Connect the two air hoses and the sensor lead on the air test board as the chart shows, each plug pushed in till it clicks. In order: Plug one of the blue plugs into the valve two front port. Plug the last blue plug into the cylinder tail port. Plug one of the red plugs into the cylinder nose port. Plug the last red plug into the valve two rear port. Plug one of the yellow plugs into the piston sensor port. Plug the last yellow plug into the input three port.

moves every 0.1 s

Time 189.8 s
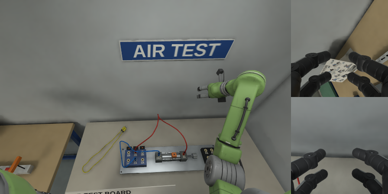C547 R577617369488578561599506512039t518472647i518527646m482528647r482472647e563618276 L323592302452565560540576449026t518521646i518479647m482479647r482521647e412599252

B500491486
B500481471
B501471455
B500462442
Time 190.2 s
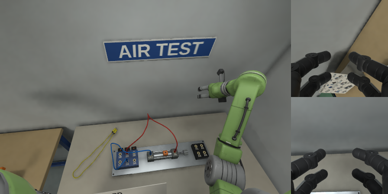C547 R578617369489579561599505512039t518472647i518527646m482528647r482472647e564618278 L325593302453565560540576449026t518521646i518479647m482479647r482521647e413599251

B500456434
B499453428
B499452426
R497497496501500499500 B499454429
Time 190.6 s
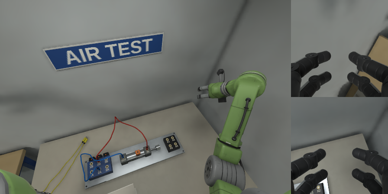C547 R576618369488579561599506512039t518472647i518527646m482528647r482472647e558618277 L323592301452565559540576449026t518521646i518479647m482479647r482521647e408599249

R496497496 B500459436
B500466446
B500474458
B500483474
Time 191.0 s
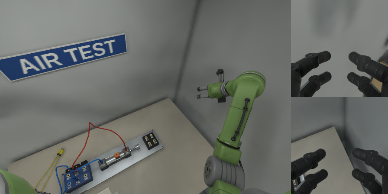C547 R576618369488578561599506512039t518472647i518527646m482528647r482472647e560618277 L322591302452565559540576449026t518521646i518479647m482479647r482521647e409599251

B500493489
hold
hold
hold
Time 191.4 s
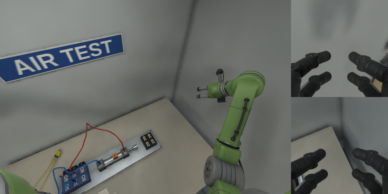C547 R577617369489578561599505512039t518472647i518527646m482528647r482472647e564618276 L323592302453565560540576449026t518521646i518479647m482479647r482521647e413599252

hold
hold
L506498499500500500500
L506504501500501496500
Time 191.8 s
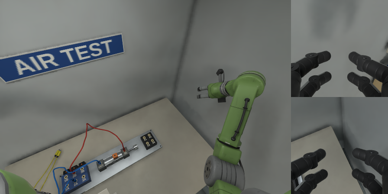C547 R577618369489578561599505512039t518472647i518527646m482528647r482472647e563618276 L323592302453565560541576449026t518521646i518479647m482479647r482521647e412599252

Re500499500 L505513503501502491500e494504501
L508523505502502486500e491506502
L510530507502503482500e493504502
L513534509502503479500e493500502
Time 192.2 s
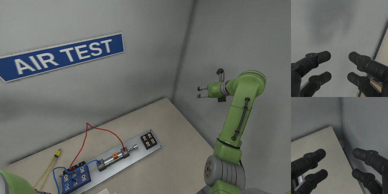C547 R577617369489578561599505512039t518472647i518527646m482528647r482472647e563618276 L328602305470572563554567449026t518521646i518479647m482479647r482521647e410600253

L514535509502503478500
L514537509502503479500
L512539509503503480500
L509543509503502481500
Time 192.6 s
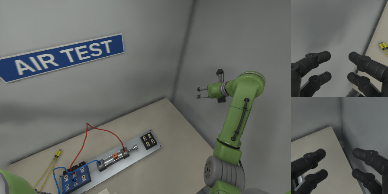C547 R577618369489578561599505512039t518472647i518527646m482528647r482472647e563618276 L333620310495575566570550449026t518521646i518479647m482479647r482521647e407601254

L505546508502501482500
L504548507502501483500
L506549506502500484500
L508550505502500486500
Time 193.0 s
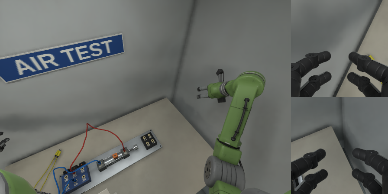C547 R577617369489578561599505512039t518472647i518527646m482528647r482472647e563618276 L336640313514572568580532449026t518521646i518479647m482479647r482521647e403603255

L510550505502500487500
L512550504501500488500
L514551503501499488500
L517550502501499489500
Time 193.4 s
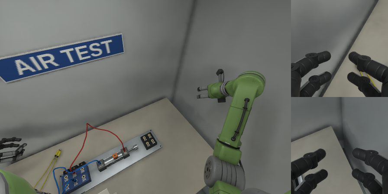C547 R577617369489578561599505512039t518472647i518527646m482528647r482472647e563618276 L341662316527566570585518450026t518521646i518479647m482479647r482521647e399609256

L520550500501499490500
L522548499501499490500
L524547499501499490500
L523541499501499492500
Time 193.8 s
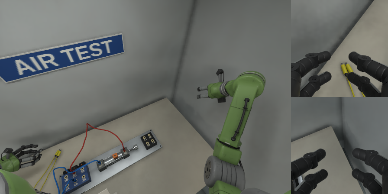C547 R577617369489578561599505512039t518472647i518527646m482528647r482472647e563618276 L350682316537560571587505451026t518521646i518479647m482479647r482521647e398615256

L521534498501499494500
L515524498500499496500
L509515499500500497500
L505506499
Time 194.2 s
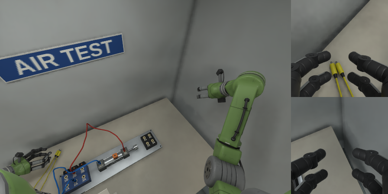C547 R577617369489578561599505512039t518472647i518527646m482528647r482472647e563618276 L356692316540557572587500451026t518521646i518479647m482479647r482521647e397619256

hold
L501499499
hold
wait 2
L500498499
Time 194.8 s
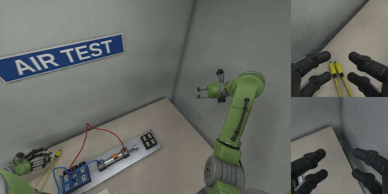C547 R577617369489578561599505512039t518472647i518527646m482528647r482472647e563618276 L356692316540558571587500451026t518521646i518479647m482479647r482521647e397619256

hold
L500498499
hold
hold
hold
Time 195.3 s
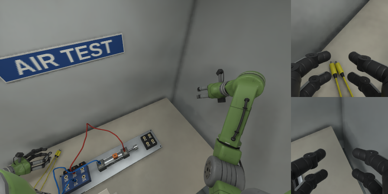C547 R577617369489578561599505512039t518472647i518527646m482528647r482472647e563618276 L356692316540558571587500451026t518521646i518479647m482479647r482521647e397619256

L509506507497498501500t500503500i500497500m500497500r500503500
L517513514495496503500e527517504
L522518516494496503500m500497500
L519517515494496503500
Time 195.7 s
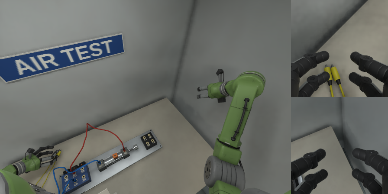C547 R577617369489578561599505512039t518472647i518527646m482528647r482472647e563618276 L362698321535564569589500455032t518524646i518476647m482476647r482524647e405624258

L514516511
L509515506499499501500
L503512502
L501509500
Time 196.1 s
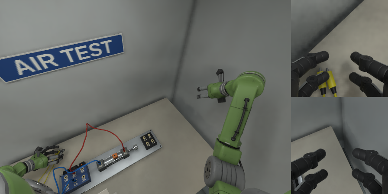C547 R577617369489578561599505512039t518472647i518527646m482528647r482472647e563618276 L364704324533566568590500456032t518524646i518476647m482476647r482524647e408626259

L498505500
L496503500
L495503499
L493504499
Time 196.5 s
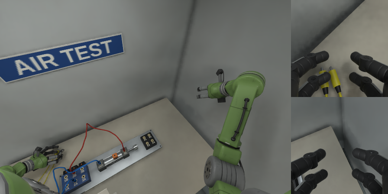C547 R576618369489578561599505512039t518472647i518527646m482528647r482472647e562618276 L362705325533566568590501456032t518524646i518476647m482479646r482524647e405626260

L491505499m500497501
L491505499m500494502
L496506498m500492502
L502507497m500489503
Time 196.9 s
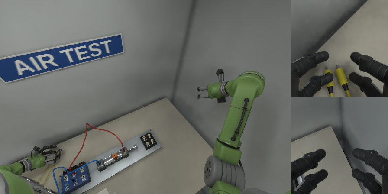C547 R576618369488578561599505512039t518472647i518527646m482528647r482472647e562618276 L359705325532565568590501456032t518524646i518476647m482483644r482524647e400624262

L507508497m500488504
L508509497m500486504
Lm500486504
Lm500487504
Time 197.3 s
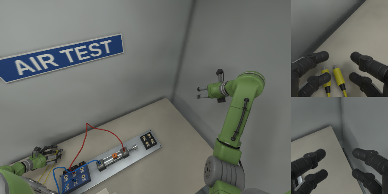C547 R576618370488578561599505512039t518472647i518527646m482528647r482472647e562618277 L360705325531566569590502457032t518524646i518476647m482479645r482524647e402625261

Lm500487504
Lm500487505
Lm500486505
L503504498m500485505
L504499498m500484505
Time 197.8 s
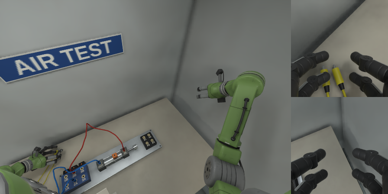C547 R576618370488578561599505512039t518472647i518527646m482528647r482472647e562618276 L360704325532566568590502457032t518524646i518476647m482477647r482524647e403625261

L503497496
L502497492
L503497486m500500499
L504498483m500508498
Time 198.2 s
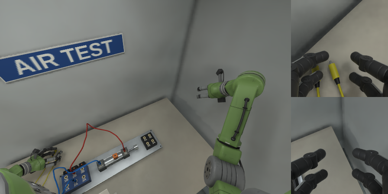C547 R577617369489578561599505512039t518472647i518527646m482528647r482472647e563618275 L362704320533566568590500457032t518524646i518476647m482466649r482524647e407625258

L504499487m500510497
Lm500508498
hold
hold
